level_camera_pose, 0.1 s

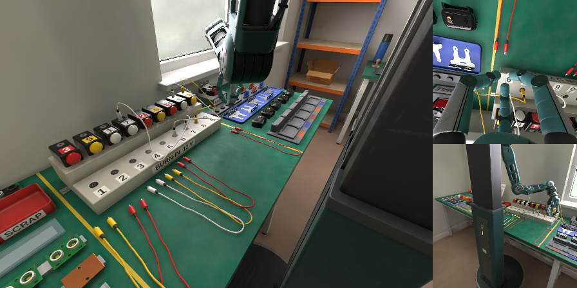R 55 305 719, -4 100 3, -81 -2 -58, 18, tips 0 -18 153, 15 9 153, -15 9 152. Base. Camera 442, 1 58 82, 100 -2 0
R514576430496600503419498442018t500500500i500500500m500500500 B500500500

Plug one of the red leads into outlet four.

R516589429496600503413498451019m500500501
